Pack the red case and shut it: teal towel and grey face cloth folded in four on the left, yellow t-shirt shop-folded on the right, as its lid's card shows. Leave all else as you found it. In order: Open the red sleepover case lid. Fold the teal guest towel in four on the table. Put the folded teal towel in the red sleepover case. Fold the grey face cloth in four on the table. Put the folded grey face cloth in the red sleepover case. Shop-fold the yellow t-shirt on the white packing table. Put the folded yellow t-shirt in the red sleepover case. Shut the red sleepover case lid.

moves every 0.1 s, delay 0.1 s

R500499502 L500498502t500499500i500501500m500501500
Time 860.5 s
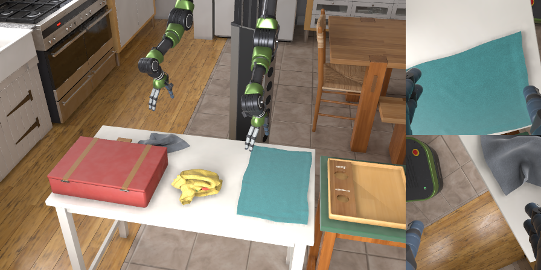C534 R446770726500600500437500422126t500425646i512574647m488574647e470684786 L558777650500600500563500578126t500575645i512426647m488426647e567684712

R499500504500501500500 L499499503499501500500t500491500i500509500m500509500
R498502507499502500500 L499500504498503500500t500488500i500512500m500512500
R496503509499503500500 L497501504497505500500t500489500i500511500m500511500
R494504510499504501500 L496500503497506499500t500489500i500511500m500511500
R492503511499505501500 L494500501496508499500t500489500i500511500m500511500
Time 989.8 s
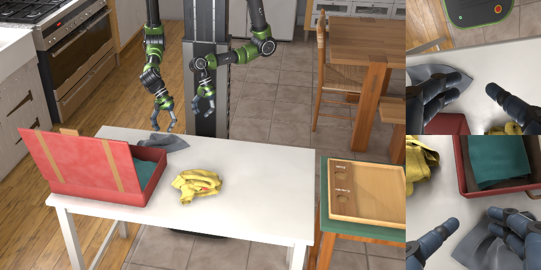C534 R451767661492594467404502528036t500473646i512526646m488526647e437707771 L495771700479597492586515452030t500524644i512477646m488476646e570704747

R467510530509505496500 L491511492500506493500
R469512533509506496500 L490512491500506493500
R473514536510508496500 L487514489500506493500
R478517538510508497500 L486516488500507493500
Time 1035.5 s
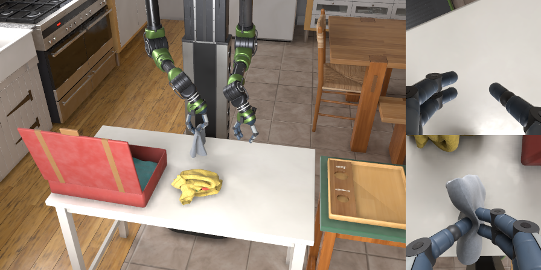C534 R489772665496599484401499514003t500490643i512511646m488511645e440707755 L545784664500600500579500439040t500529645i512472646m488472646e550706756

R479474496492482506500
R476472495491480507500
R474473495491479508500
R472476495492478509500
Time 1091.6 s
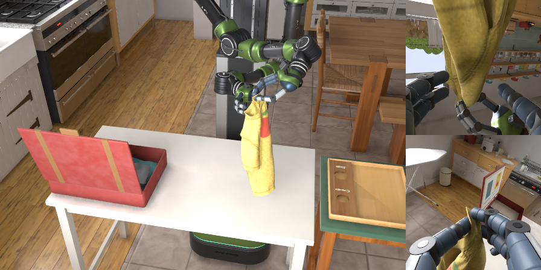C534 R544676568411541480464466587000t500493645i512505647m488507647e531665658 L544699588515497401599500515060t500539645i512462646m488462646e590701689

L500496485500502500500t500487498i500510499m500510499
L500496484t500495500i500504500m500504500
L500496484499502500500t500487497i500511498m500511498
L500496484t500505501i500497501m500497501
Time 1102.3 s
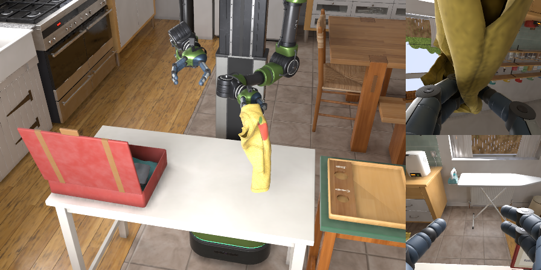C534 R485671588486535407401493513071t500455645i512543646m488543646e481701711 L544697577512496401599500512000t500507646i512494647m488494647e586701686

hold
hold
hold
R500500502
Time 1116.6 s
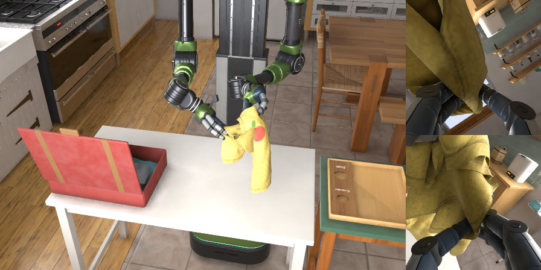C534 R516717574559535427446451432000t500494645i512503647m488503646e479698689 L545697574497511401577436491000t500507646i512494647m488494647e594701693

R482483508491506518500 L500497498505504481500
R483483508491506518500 L501497498504504482500
R484482508491505518500 L500498499504504482500
R485481508491505518500 L500498499504505483500
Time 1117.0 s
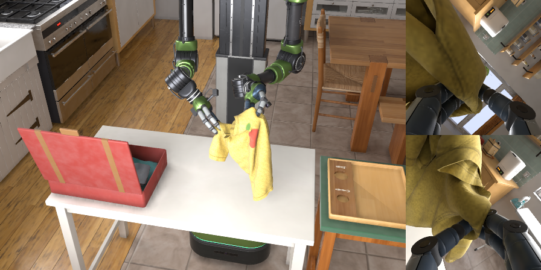C534 R510713576547538420453435441000t500495645i512503647m488503646e480700694 L544696573495517402562423484000t500507646i512494647m488494647e595701695

R486482508491505518500 L499498499504505484500
R487481508491505518500 L499498499504504484500
R487482508491505518500 L499498499503504484500
R488481508492505519500 L500498499503504485500
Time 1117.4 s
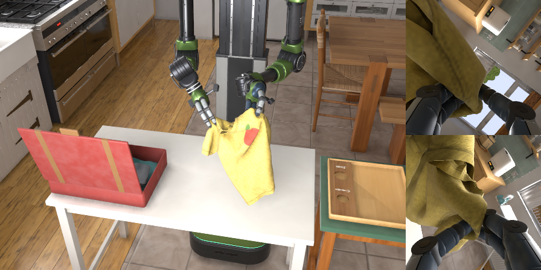C534 R505707578536538415463422450000t500495645i512502647m488503646e481700698 L544696573494522403547415477000t500507646i512494647m488494647e596701696

R488481507492505519500 L500498499503504485500
R489481507492505519500 L500498499503504486500
R490482507491505518500 L500498499503504486500
R491483507492504517500 L500498499502503487500
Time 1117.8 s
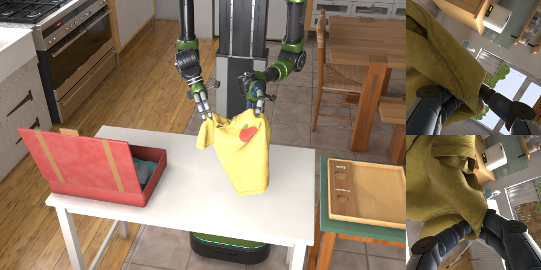C534 R501702580524537410477412458000t500495645i512502647m488503646e481701702 L544696572494527404532409473000t500507646i512494647m488494647e596701698

R492485506493504515500 L500498499502503489500
R494488505494503512500 L500499500502502491500
R495490504495503509500 L500499500502502493500
hold
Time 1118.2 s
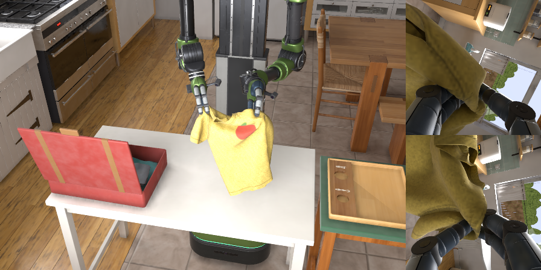C534 R498697581514533407491407466000t500495645i512502647m488503646e482701704 L544696571494530405520407470000t500507646i512494647m488494647e596700698

R498495502498501503500
hold
R500499502 L500499501
hold
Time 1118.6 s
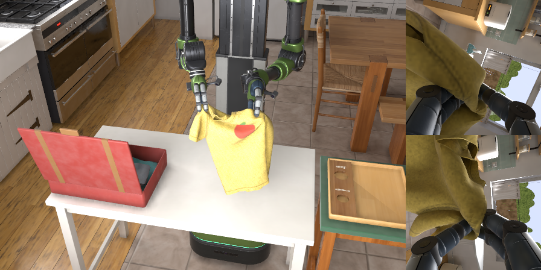C534 R498696582511531406495405468000t500495645i512502647m488503646e482701705 L544696571494531405516406468000t500507646i512494647m488494647e596700698

hold
hold
hold
L501499501
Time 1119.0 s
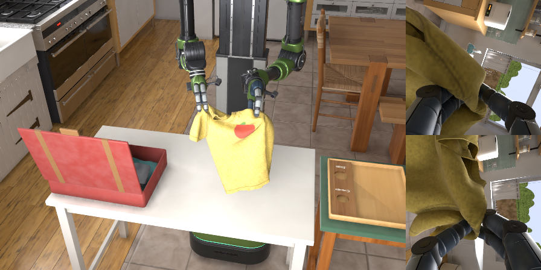C534 R498696582511531406495405469000t500495645i512502647m488503646e482701705 L544696571494531405516406468000t500507646i512494647m488494647e596700698

hold
hold
hold
hold
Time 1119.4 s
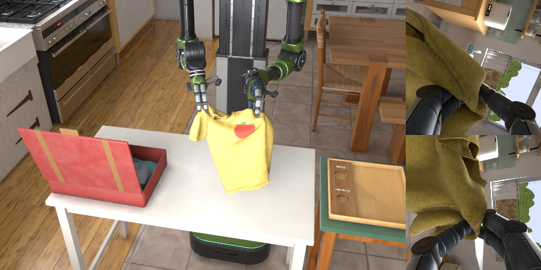C534 R498696582511531406495405468000t500495645i512502647m488503646e482701705 L544696571494531405516406468000t500507646i512494647m488494647e596700698

hold
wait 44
L499503502
L498508501
L495515501
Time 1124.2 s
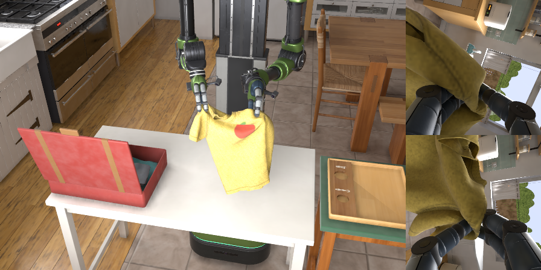C534 R498696582511531406495405468000t500495645i512502647m488503646e482701705 L544696571494531405516406468000t500507646i512494647m488494647e596700698

L493521501499499499500
L489525501
L487528501
L486529502
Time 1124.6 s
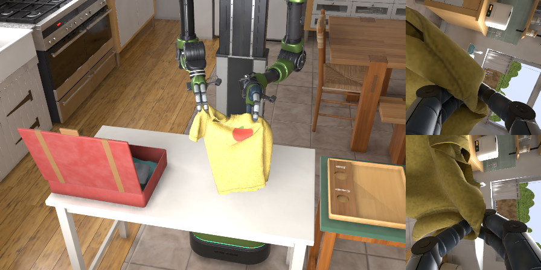C534 R498696582511531406495405468000t500495645i512502647m488503646e482701705 L542701571495531405516406469000t500507646i512494647m488494647e596701697

L485529503
L484528505501500501500
L482527505
L480526506502501503500
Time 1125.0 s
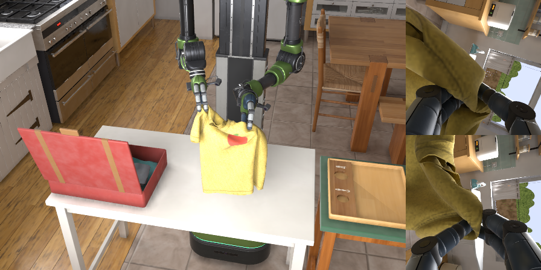C534 R498696582511531406495405468000t500495645i512502647m488503646e482701705 L537711571495531405516406469000t500507646i512494647m488494647e594701694

L479525506502501503500
L479523506503501504500
L479520506503500505500
L482517506503500505500
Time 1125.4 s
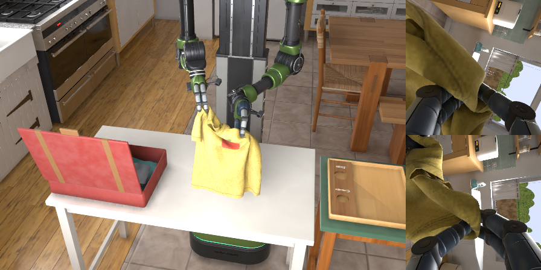C534 R498696582511531406495405468000t500495645i512502647m488503646e482701705 L532718573494532405518407468000t500507646i512494647m488494647e592701691

L486512505
L491507503
hold
R501499501
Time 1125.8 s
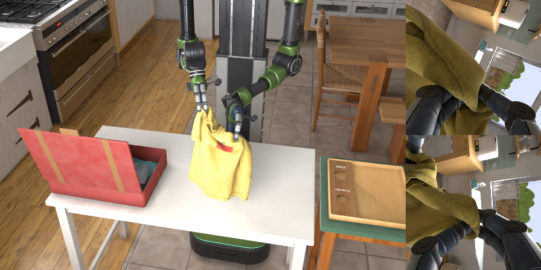C534 R497696582511531406495405468000t500495645i512502647m488503646e482701705 L527723574492534406522409465000t500507646i512494647m488494647e590701689

hold
hold
hold
hold
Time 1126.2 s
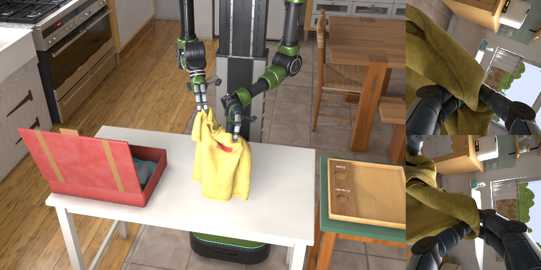C534 R498696582511531406495405468000t500495645i512502647m488503646e482701705 L526723574492534406522409465000t500507646i512494647m488494647e589701689

Lt500470481i500524486m500524486
Lt500485490i500510493m500510493
Lt500510499i500488499m500488499
Lt500525500i500478499m500477499
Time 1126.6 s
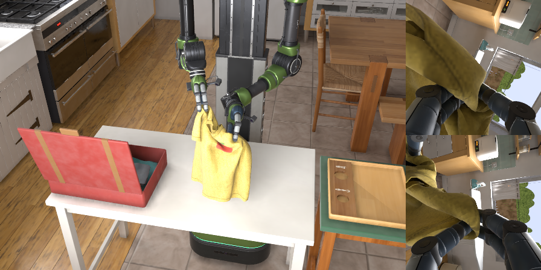C534 R498696582511531406495405468000t500495645i512502647m488503646e482701705 L526723574492534406522409465000t500507645i512493647m488493647e589701689

Lt500528501i500474500m500474500
Lt500518501i500482501m500483501
Lt500506500i500493500m500493500
Lm500499500
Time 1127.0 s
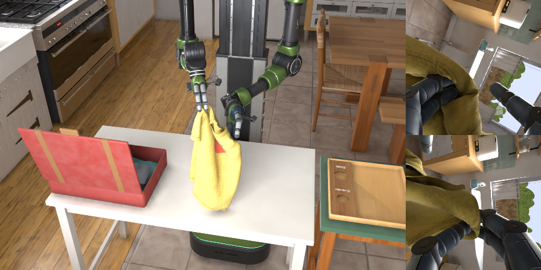C534 R498696582511531406495405468000t500495645i512502647m488503646e482701705 L526723574492534406522409465045t500532645i512470647m488470646e589701689

hold
hold
hold
hold
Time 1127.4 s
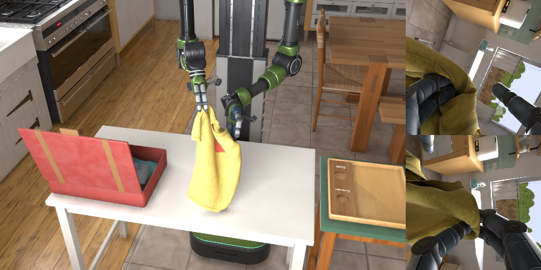C534 R498696582511531406495405468000t500495645i512502647m488503646e482701705 L526723574492534406522409465047t500533645i512469646m488469646e589701689

hold
hold
hold
hold
